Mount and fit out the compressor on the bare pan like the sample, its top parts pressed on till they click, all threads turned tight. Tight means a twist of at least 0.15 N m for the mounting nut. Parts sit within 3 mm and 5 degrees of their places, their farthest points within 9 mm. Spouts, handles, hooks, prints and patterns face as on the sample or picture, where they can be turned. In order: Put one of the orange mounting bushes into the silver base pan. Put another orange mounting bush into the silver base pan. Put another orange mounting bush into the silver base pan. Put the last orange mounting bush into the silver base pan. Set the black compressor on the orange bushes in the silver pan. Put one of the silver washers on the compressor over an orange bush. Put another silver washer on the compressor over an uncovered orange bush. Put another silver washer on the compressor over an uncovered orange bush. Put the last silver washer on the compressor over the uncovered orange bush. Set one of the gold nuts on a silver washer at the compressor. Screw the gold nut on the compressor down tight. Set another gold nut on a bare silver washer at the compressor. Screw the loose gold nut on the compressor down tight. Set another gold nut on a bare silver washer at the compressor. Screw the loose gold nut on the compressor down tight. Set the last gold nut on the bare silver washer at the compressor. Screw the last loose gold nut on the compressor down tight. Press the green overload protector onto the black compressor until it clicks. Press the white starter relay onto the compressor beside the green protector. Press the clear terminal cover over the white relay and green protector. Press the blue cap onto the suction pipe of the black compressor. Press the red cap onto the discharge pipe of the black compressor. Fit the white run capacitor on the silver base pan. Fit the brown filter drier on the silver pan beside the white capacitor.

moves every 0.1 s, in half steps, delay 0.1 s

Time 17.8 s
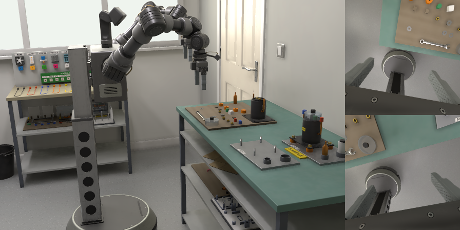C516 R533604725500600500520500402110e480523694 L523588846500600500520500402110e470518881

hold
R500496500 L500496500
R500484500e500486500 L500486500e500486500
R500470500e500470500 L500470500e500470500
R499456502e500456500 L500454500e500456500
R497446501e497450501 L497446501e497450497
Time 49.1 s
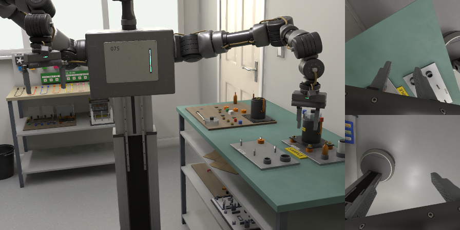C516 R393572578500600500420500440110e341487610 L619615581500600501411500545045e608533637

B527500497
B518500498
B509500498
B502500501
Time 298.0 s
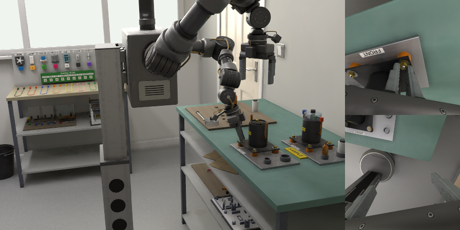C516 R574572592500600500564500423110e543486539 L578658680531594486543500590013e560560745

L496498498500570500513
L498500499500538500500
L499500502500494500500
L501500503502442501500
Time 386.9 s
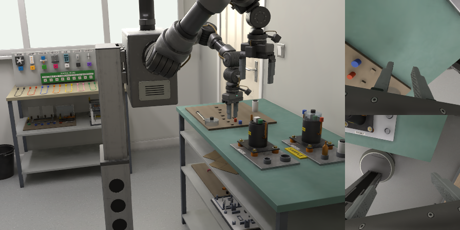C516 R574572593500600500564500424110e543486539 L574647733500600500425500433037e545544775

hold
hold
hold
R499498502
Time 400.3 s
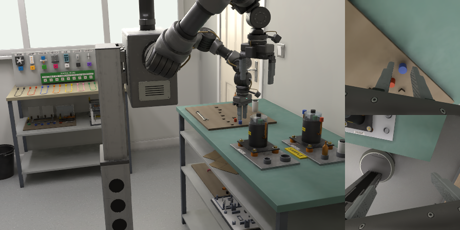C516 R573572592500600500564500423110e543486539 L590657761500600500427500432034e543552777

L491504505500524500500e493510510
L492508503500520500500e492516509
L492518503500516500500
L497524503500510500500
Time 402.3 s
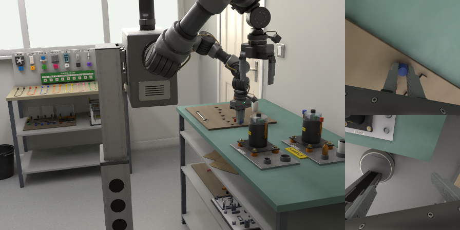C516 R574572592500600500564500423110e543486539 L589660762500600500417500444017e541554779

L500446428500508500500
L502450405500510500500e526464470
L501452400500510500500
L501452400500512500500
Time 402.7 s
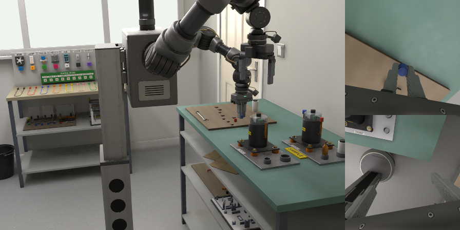C516 R573572592500600500564500423110e543486539 L589650748501600500414501449017e545547774

L499452400499512502500
L499452400499512502500
L499452400500510500500e534470441
L502450399500510500500e532462435
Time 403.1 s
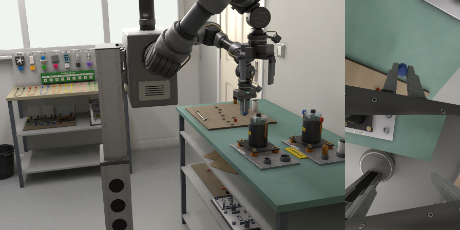C516 R573572592500600500564500423110e543486539 L589640727500600500410500456017e552542764

L501452400500510500500
L500450398500512500500
L499452400500512500500
L501454402499510502500
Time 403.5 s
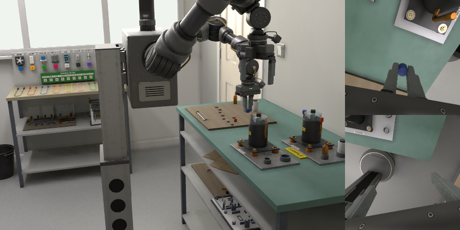C516 R574572592500600500564500423110e542487539 L589630707501600500407501463017e557535750

L501456402499510502500
L501460402500510500500
L501472411500510500500e514480426
L501494437e511494444
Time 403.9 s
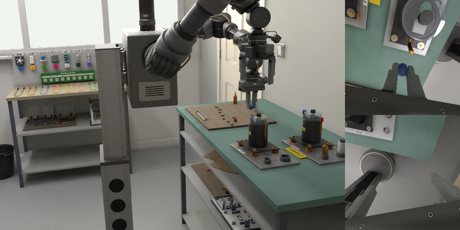C516 R574572592500600500564500423110e542486539 L589622687500600500405500470017e561531735

L502514466498504499500
L500518489
hold
hold
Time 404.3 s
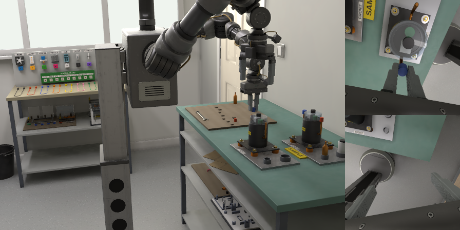C516 R574572592500600500564500423110e543486539 L590623681500600500404500472017e562532731

hold
hold
hold
hold
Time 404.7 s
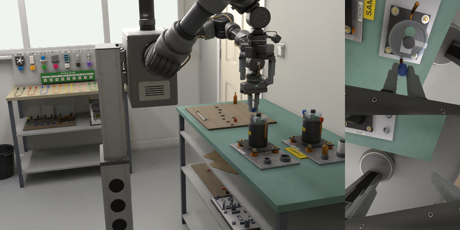C516 R573572592500600500564500423110e543486539 L590623681500600500404500472017e562532731

L498504506
L497506507
L496506509
L496506509
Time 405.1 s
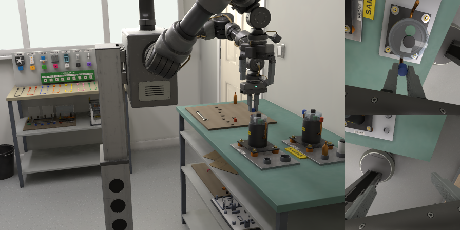C516 R573572592500600500564500423110e543486539 L589624682500600500404500472017e562533732

L496506509
L499506508
L499508508
L498510506502500501500
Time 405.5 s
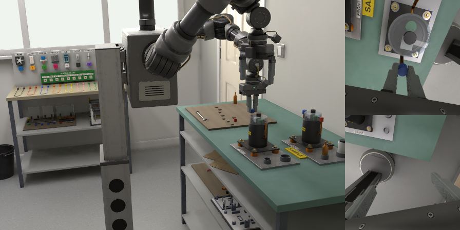C516 R573572592500600500564500423110e543486539 L589625683500600500404500472017e562534734

L498512504
L500510500
L500510500
L500512500
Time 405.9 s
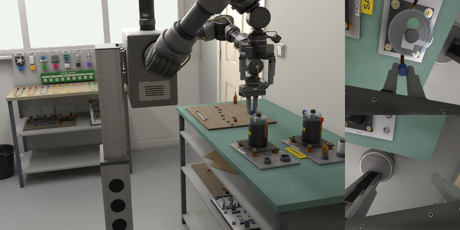C516 R573572592500600500564500423110e543486539 L589628684500600500404500472017e562535733

L500512500
L498512499
L498512499
L499512497
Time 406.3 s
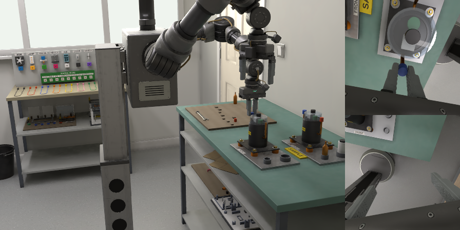C516 R574572592500600500564500423110e543486539 L589630684500600501404500472017e563537733

L499512497
L498498499
hold
hold
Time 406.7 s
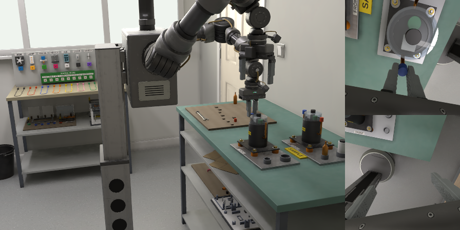C516 R573572592500600500564500423110e543486539 L589631684500600500404500472017e563537733

L499498497
hold
hold
L500500500
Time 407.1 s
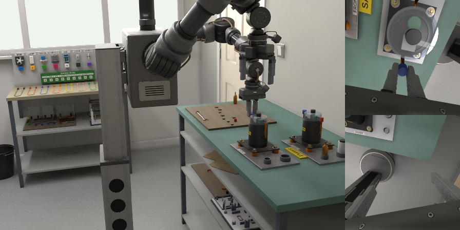C516 R573572592500600500564500423110e543486539 L589631684500600501404500472017e563537733

hold
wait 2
L498500499500500500512
L499496497
L499474497
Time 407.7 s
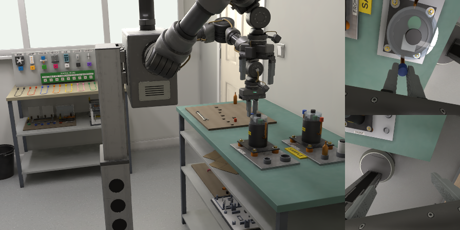C516 R573572592500600500564500423110e543486539 L589631684500600500404500472017e563537733

L499454506500498500500
L500458541500488500500
L499480578500478500500e478466560
L501508605500472500500e475480574
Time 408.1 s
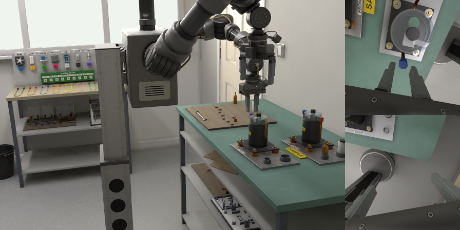C516 R573572591500600500564500423110e543486539 L589624688500600500406500467029e560532740

L502526612500470500500
L500540611499470502500
L500542607499470502500
L499542604500470500500
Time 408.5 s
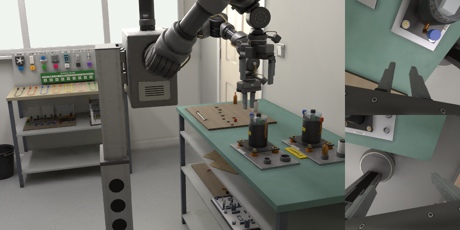C516 R573572592500600500564500423110e542486539 L589629710499600500414499449029e555535756

L501542605501472498500e470528565
L501542605500472500500e466522564
L501542605500472500500
L500542607500470500500
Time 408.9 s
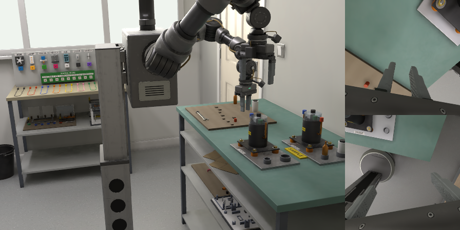C516 R573572592500600500564500423110e542487539 L589638731499600499426499432029e548540769

L500542607500470500500
L501542605500470500500
L499542604501470498500
L501540600501472498500e474522530
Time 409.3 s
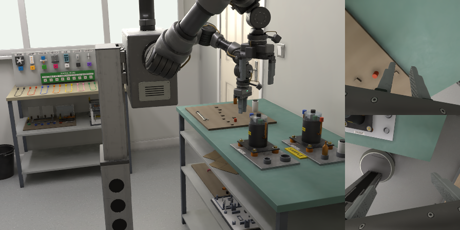C516 R573572592500600500564500423110e542486539 L589647753499600499442499418029e541547779

L500538591500476500500e482522523
L502536562500484500500
L499534532500490500500
L500522511503496499500
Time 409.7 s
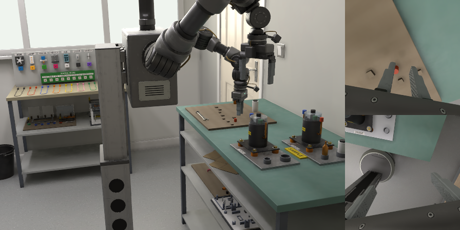C516 R573572592500600500564500423110e543486539 L589654769500600499455499411029e539552782

hold
hold
L500498500
hold
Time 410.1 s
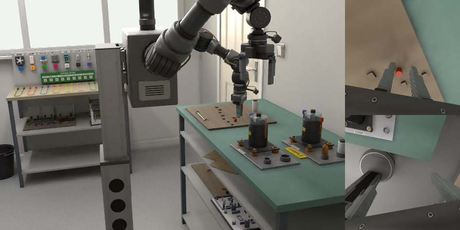C516 R573572592500600500564500423110e543486539 L589656770500600500456500410029e539553782

L494504504
L483514510
L476522516
L476524516
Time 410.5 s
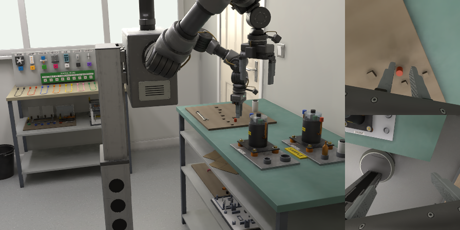C516 R574572592500600500564500423110e543486539 L587658771500600500456500410029e537554783

L482524512
L489522504
L497516501
hold
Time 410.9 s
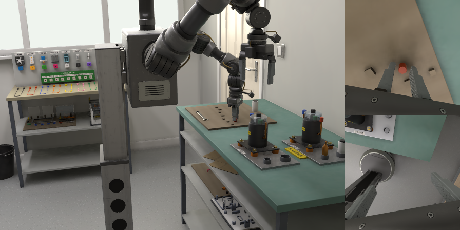C516 R573572592500600500564500423110e543486539 L584663773500600500456500410029e536557785

hold
hold
L500500500500500500478
hold
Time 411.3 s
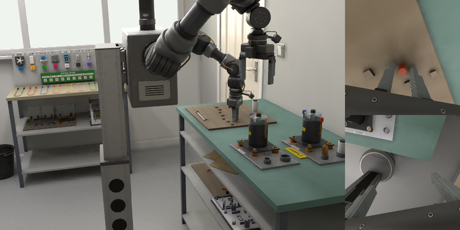C516 R573572592500600500564500423110e543486539 L584663773500600500456500410029e536557784

hold
hold
hold
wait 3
L500474496
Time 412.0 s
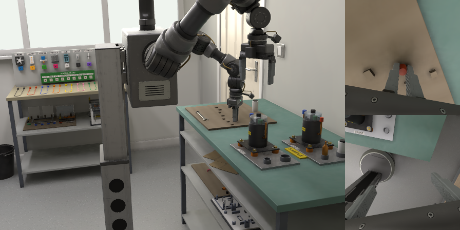C516 R573572592500600500564500423110e543486539 L584663773500600500456500410014e536557784

L501450487500504500500
L506440455500512500500
L508446421500520500500e522460479
L511452398500526500500e534460467
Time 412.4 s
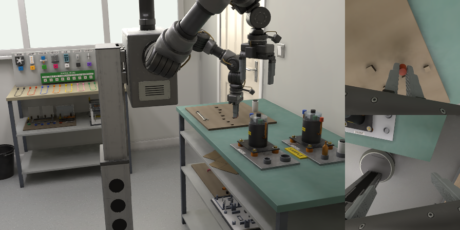C516 R573572592500600500564500423110e543486539 L585654767500600500451500413014e537550784

L512452390499528502500
L512454390499526502500
L512452392500526500500
L510454395500528500500
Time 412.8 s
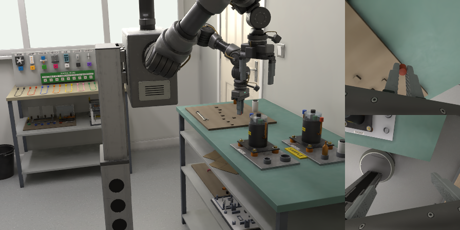C516 R574572592500600500564500423110e543486539 L587645745500600500436500423014e545544775

L513452394500528500500e539464439
L513454393499526502500e541466430
L512452390500528500500e537466429
L512452390500528500500e534466425
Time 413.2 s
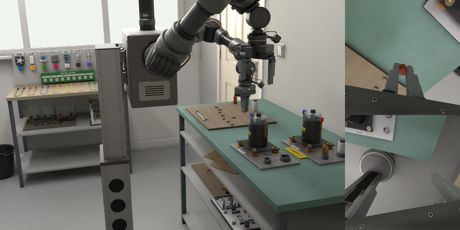C516 R573572592500600500564500423110e543486539 L590635724500600500423500437014e553537761

L511452394500528500500e531468422
L513454394499526502500e528470419
L513454393498526499500e524468413
L512460392500528500500
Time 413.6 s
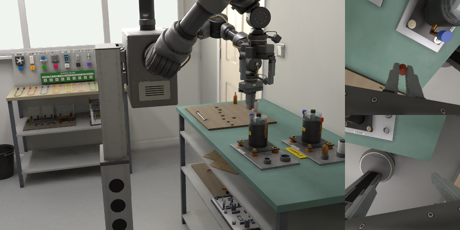C516 R573572592500600500564500423110e543486539 L592626702500600500412500453014e559531744

L513462388500528500500
L512468385500528500500
L512474385498528499500
L512486385498530499500
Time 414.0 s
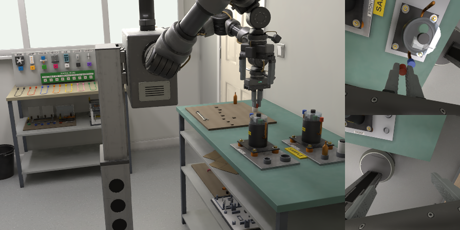C516 R573572592500600500564500423110e542486539 L595619680500600500404500471014e562527724

L512496385498530499500
L512508390500528500500e496506383
L511516403500524500500
L509524428501518498500
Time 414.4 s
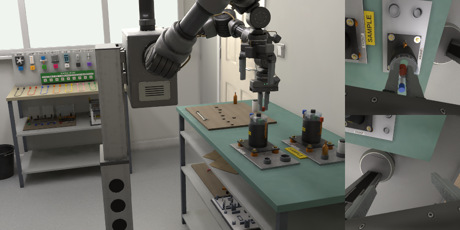C516 R574572592500600500564500423110e543486539 L597618657499600500400499491014e561528701

L504530460499510497500
L502522486498504499500
hold
L501500503500500500500
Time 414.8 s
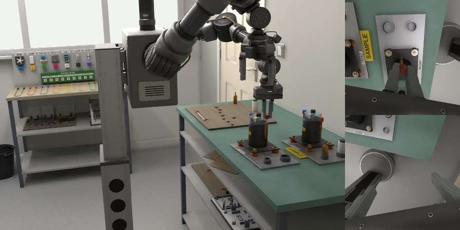C516 R573572592500600500564500423110e543486539 L598623649500600500400500497014e561532695

hold
hold
L499502502
L499504506
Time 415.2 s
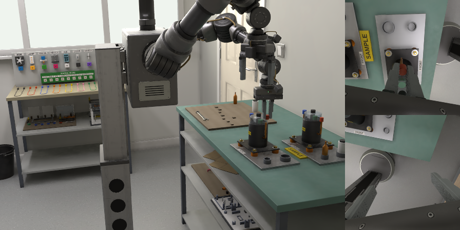C516 R573572592500600500564500423110e543486539 L598623649500600500400500497014e561532695

L500506511
L499506513
L500506511
L499506508
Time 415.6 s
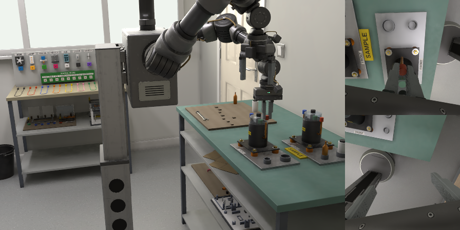C516 R573572592500600500564500423110e543486539 L598624651500600500400500497014e562533697

L499506508
L501506509
L501508509
L499510506
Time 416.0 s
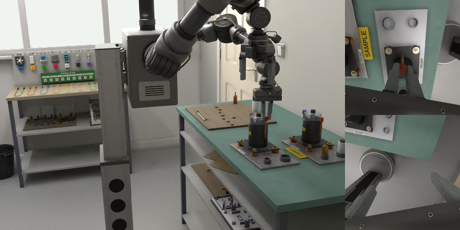C516 R573572592500600500564500423110e543486539 L598625653500600500400500497014e562533699

L499510502
L500510500
L498510499
L498510499
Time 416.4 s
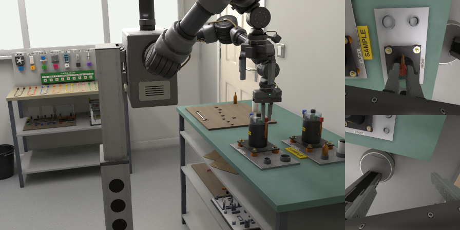C516 R573572592500600500564500423110e543486539 L598628654500600500400500497014e562535699

L500510500
L500512500
L500512500
L500512500
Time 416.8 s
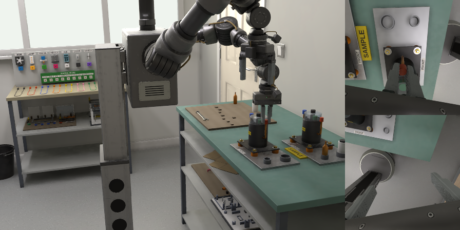C516 R573572592500600500564500423110e543486539 L598630653500600500400500497014e562537699

L500510500
L500500500
hold
hold
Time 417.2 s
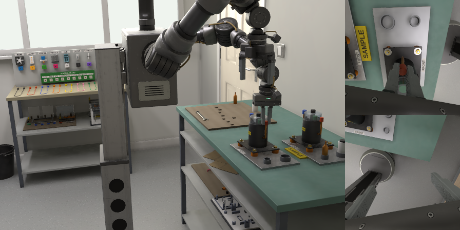C516 R573572592500600500564500423110e543486539 L598630653500600500400500497014e562537698

hold
L499500502
hold
hold
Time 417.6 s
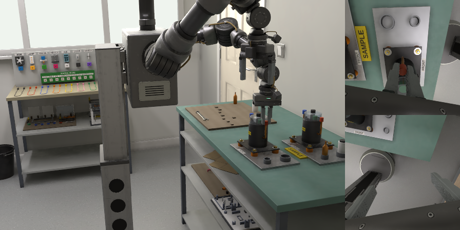C516 R573572592500600500564500423110e543486539 L598630653500600500400500497014e563537699

L500504500
L500510500
L499514502
L499520502
L499524502
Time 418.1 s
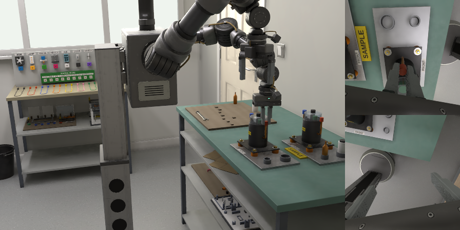C516 R573572592500600500564500423110e543486539 L598631653500600500400500497014e563537699

L499526502
L501528503
hold
hold
L499516502
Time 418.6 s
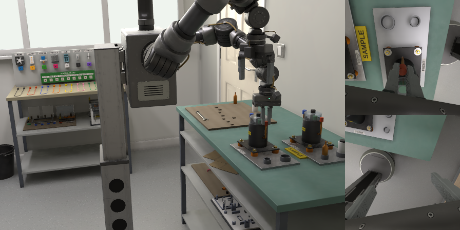C516 R573572592500600500564500423110e543486539 L598631653501600499400501497014e563538699

L499504502502502501512
L499502502
hold
hold
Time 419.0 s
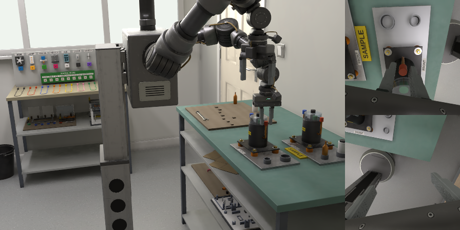C516 R574572592500600500564500423110e543486539 L598631653500600500400500498026e563537699

L498492499
L500474500
L502452505500498500500
L502440531499494502500
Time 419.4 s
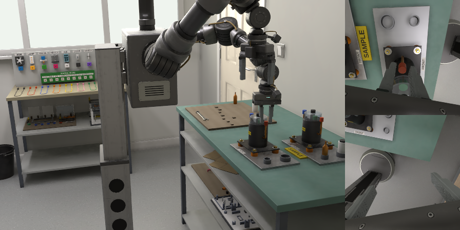C516 R573572592500600500564500423110e543486539 L598626654500600500400500498026e562534699

L499444563500492500525
L499462593500488500500
L498480610500486500500e499474600
L501492616499484502500e495482602
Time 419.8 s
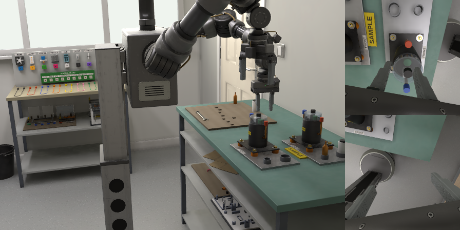C516 R573572592500600500564500423110e543486539 L598618670500600500401500490051e562527716

L499496613500486500500e491486598
L499496613500486500500
L498494612500486500500
L499494615500484500500
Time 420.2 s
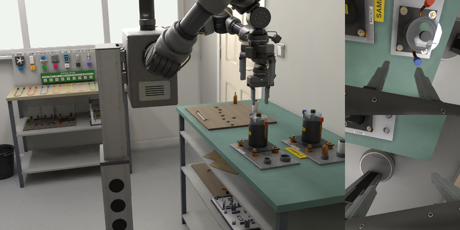C516 R574572592500600500564500423110e543486539 L598617692501600500402500480051e560525736

L499496613502484501500
L501496614502484501500
L500494611500484500500e469490574
L500494611500486500500
